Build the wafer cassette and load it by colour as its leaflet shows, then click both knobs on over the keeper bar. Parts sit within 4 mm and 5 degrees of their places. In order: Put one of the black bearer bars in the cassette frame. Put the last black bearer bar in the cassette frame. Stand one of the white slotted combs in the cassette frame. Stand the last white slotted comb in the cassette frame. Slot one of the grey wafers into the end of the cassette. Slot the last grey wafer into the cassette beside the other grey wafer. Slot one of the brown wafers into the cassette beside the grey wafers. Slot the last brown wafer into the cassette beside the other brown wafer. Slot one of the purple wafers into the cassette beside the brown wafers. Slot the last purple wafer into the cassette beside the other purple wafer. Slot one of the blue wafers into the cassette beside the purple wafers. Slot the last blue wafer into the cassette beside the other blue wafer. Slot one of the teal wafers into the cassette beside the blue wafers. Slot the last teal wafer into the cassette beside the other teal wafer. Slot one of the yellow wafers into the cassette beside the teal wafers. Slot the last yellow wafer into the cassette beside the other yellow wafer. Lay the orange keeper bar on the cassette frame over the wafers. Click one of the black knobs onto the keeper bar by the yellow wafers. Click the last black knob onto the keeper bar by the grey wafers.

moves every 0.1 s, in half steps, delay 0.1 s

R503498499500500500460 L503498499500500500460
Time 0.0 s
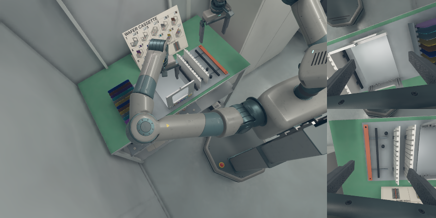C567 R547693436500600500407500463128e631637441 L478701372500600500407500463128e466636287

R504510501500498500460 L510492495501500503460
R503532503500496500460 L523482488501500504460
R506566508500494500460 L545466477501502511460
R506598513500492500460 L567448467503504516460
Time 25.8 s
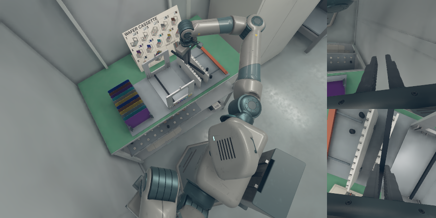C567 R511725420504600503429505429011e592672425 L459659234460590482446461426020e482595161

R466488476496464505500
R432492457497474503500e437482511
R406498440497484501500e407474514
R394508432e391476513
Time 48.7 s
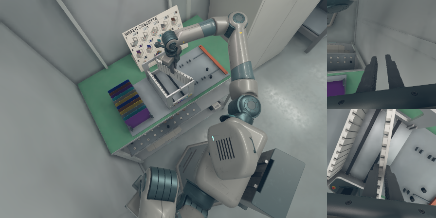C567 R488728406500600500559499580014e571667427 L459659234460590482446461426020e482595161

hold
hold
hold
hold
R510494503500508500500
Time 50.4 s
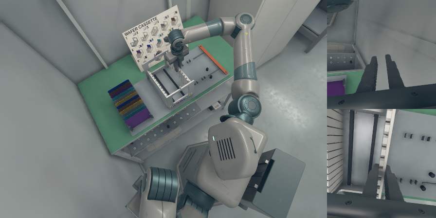C567 R496730411499600501584500554014e580669427 L459659234460590482446461426020e482595161

hold
R500498500
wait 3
R500484500
R500474500
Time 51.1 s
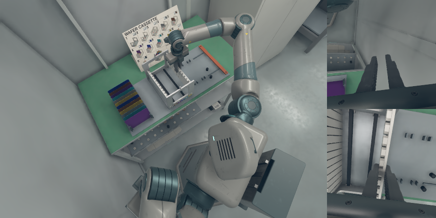C567 R496731411499600501584500553014e580670427 L459659234460590482446461426020e482595161

R498472499504500501500
R497480501507500504500
R497492501
R497502501
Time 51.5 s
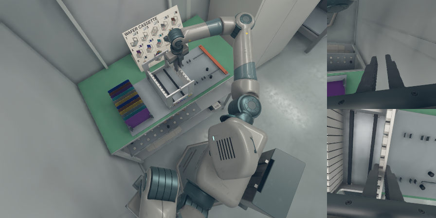C567 R496729411499600501585500553014e579669427 L459659234460590482446461426020e482595161

R497508501
R497510501
R497510501
R497508501
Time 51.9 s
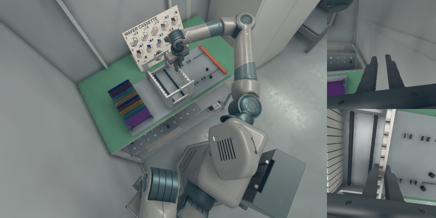C567 R496730411498600502585500553014e580669427 L459659233459590482446461426020e482595161

hold
hold
hold
R499510504
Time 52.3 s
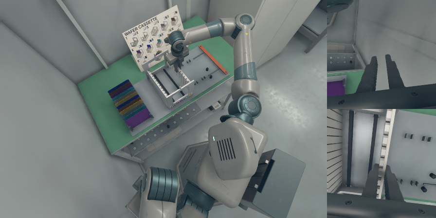C567 R496732411498600502585500553014e580670427 L459659234460590482446461426020e482595161

R499526504
R499546504e502512501
R499556504e504514501
R499552502
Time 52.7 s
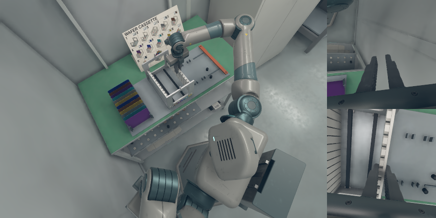C567 R496736411498600502585500553014e580671427 L459659233460590482446461426020e482595161

R499542502
R497530501
R499520504
R497510503
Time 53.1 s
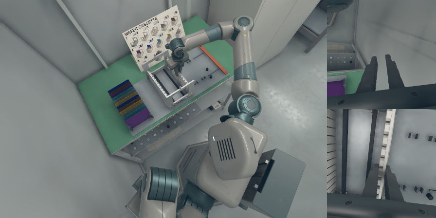C567 R496744411498600502585500553014e580674427 L459659234460590482446461426020e482595161

hold
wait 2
R501496498500500500500
hold
hold
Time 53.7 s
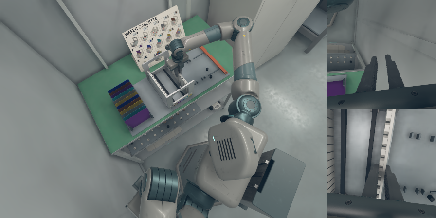C567 R496746411498600502585500553014e580674427 L459659234460590482446461426020e482596161

hold
R501498498500500500514
hold
hold
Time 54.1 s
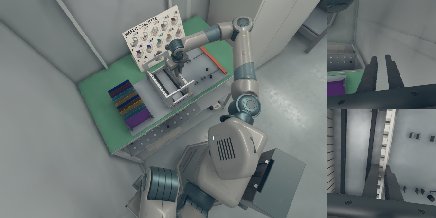C567 R496746411498600502585500553022e580674427 L459659234460590482446461426020e482596161

hold
R501492498502500501500
R500474500505500504500
R500448500
R499414497504498501500
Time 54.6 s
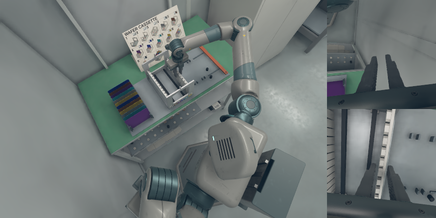C567 R496744411498600503585500553028e580674427 L459659234460590482446461426020e482596161

R491394489502492501500
R472396470501480498500
R454416454501470498484e437454499
R441448441501460498500e423460498
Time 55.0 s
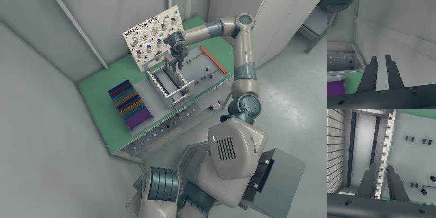C567 R495731411496600504583501555028e578669427 L459659234459590482446461426020e482596161

R436474437499456497500
R435490433499454497500
R433496434499454497500
R433498434500454500500
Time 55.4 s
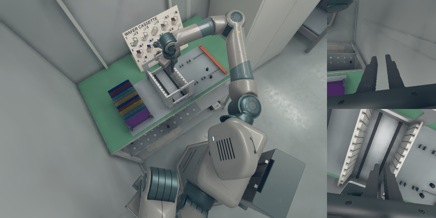C567 R484723400497600503566499575012e565663426 L459659234460590482446461426020e482595161

R433498434500454500500
R434498432500454500500
R434498432501454498500e411488482
R434500432499454497500e411488477
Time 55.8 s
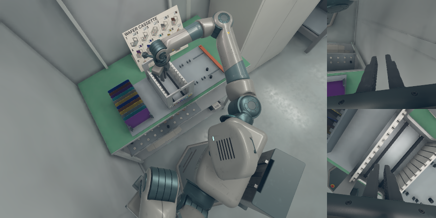C567 R474723390497600503547499588012e550662424 L459659234460590482446461426020e482595161

R433498434498454499500
R435498435500454500500
R435498435500454500500
R435498435500454500500
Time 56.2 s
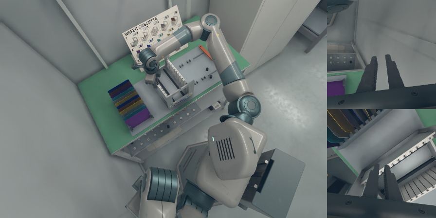C567 R461723378498600502518499598012e535660420 L459659233460590482446461426020e482596161

R433500434500454500500
R433500434500454500500
R435500435500454500500
R435498435500454500500
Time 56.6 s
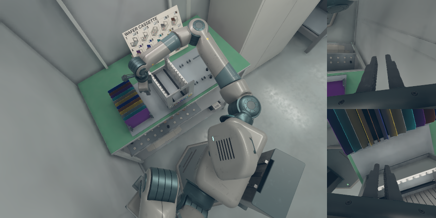C567 R450723367499600501491498600012e520660414 L459659233460590482446461426020e482596161

R435498435500454500500e420498449
R435498435498454499500e424498448
R437498440498456499500
R446498447500462500500
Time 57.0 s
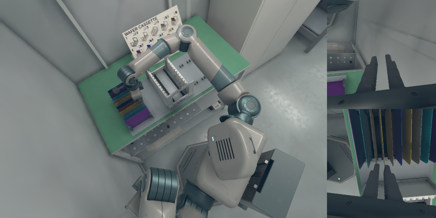C567 R438723356499600501465499594012e507660406 L459659233460590482446461426020e482596161

R459498459500470500500
hold
R493498489
R501498498
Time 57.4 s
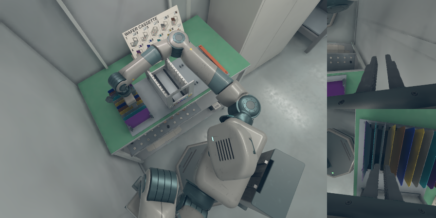C567 R431723349500600501448500586012e498660399 L459659233460590482446461426020e482595161

hold
hold
hold
hold
hold
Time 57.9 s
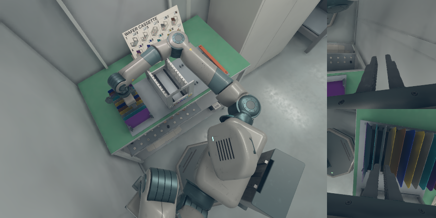C567 R430723348500600501447499585012e498660398 L459659233460590482446461426020e482596161

R504498501
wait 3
R504510499500498500500
R504522499
R505536497
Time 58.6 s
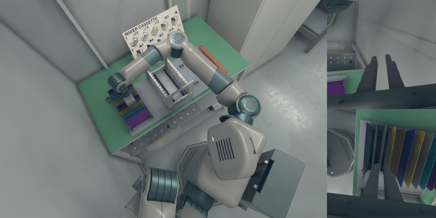C567 R430723348500600501447499585012e498661399 L459659233460590482446461426020e482596161

R505544497
R506544496
R505538497
R505522497
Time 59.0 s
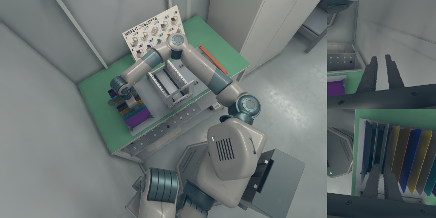C567 R431729348500600501446500584012e498665399 L459659233460590482446461426020e482596161

hold
R503502499
R502500501500500500488
hold
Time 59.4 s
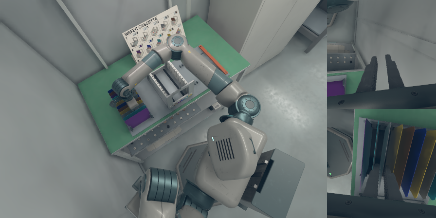C567 R431733347500600501446500584012e498666399 L459659233460590482446461426020e482596161

hold
hold
R502496501
R502482501
R502460501
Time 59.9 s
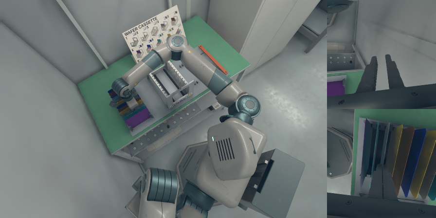C567 R431733347500600500446500584000e498666399 L459659233460590482446461426020e482596161

R503426499
R503396499
R503376499
R508372502
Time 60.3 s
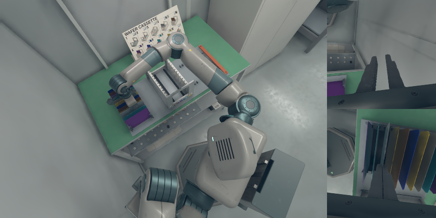C567 R431724347500600500446500584000e498661399 L459659233460590482446461426020e482596161

R527382515
R551402531
R579436549e572468544
R600468560e590486561
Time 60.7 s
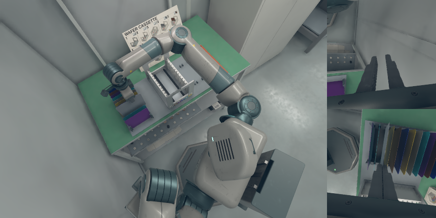C567 R434704349500600500446500584000e502651398 L459659233460590482446461426020e482595161

R613488566e602502569
R617496567e607508566
R619498562e610512563
R623498556e612510555
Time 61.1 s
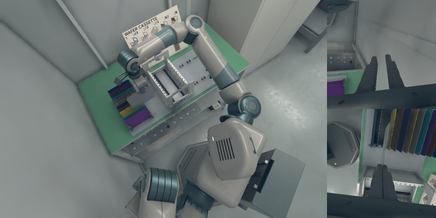C567 R451700360499600501446499584000e518649409 L459659233460590482446461426020e482596161

R625500549
R629500544
R630500540
R630500540
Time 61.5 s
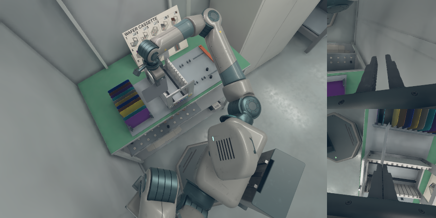C567 R471700369499600501446499584000e538651419 L459659233460590482446461426020e482596161

R628500539
R623502536
R594514526
R562524516
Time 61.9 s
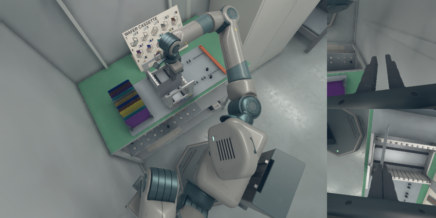C567 R492700376499600501446499584000e559655424 L459659234460590482446461426020e482596161

R532524506
R512514502e515502500
Re506498500
hold
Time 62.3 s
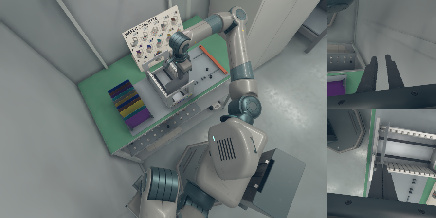C567 R500704379500600500446500584000e567658425 L459659234460590482446461426020e482596161

hold
hold
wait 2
R499498496
hold
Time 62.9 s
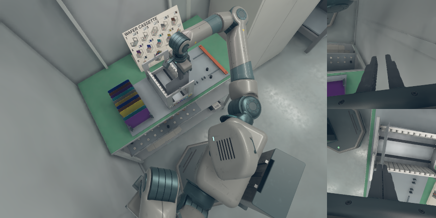C567 R500704379500600500446500584000e567658425 L459659234460590482446461426020e482596161

hold
hold
hold
R503510497
R503522497
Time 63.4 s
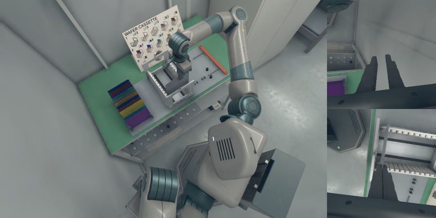C567 R500704378500600500446500584000e567658425 L459659234460590482446461426020e482596161

R503536497
R503548499
R501566498
R501582498
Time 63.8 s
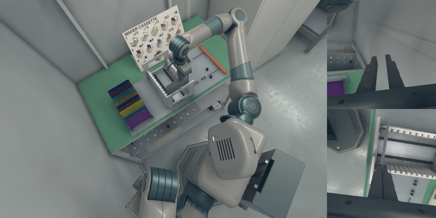C567 R500708378500600501446500584000e567661426 L459659234460590482446461426020e482596161

R501586498
R501580498e506534506
R503560499
R503540499499500502512
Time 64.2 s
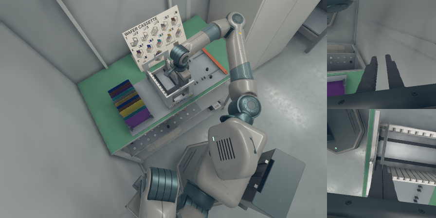C567 R500723378500600501446500584000e568668427 L459659234460590482446461426020e482596161

hold
R501508498
hold
hold
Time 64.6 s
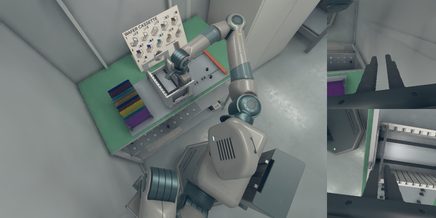C567 R500728378500600500446500584012e569670427 L459659234460590482446461426020e482595161

hold
R501478498
R501454498
R501418498
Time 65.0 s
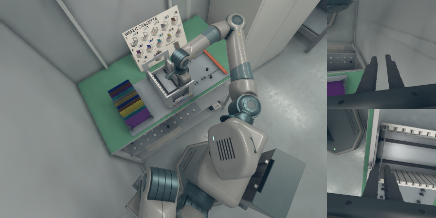C567 R500727378500600500446500584012e569669427 L459659234460590482446461426020e482595161

R501392498
R497372497e485440489
R487374496e473434485
R450416492
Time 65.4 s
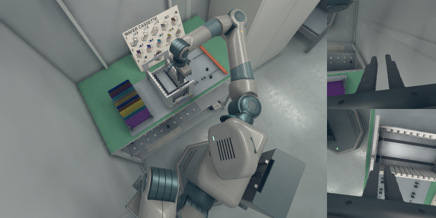C567 R500709378499600500446499584012e568662426 L459659234460590482446461426020e482595161

R413466491
R382508489
R369528489
R368536487
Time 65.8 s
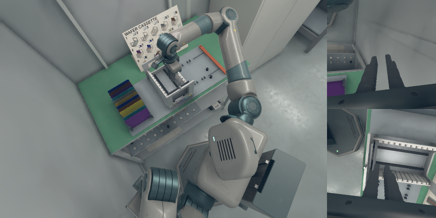C567 R485703377500600500446500584012e555656424 L459659234459590482446461426020e482596161

R368538487e385506473
R370538487
R369538489
R367538489
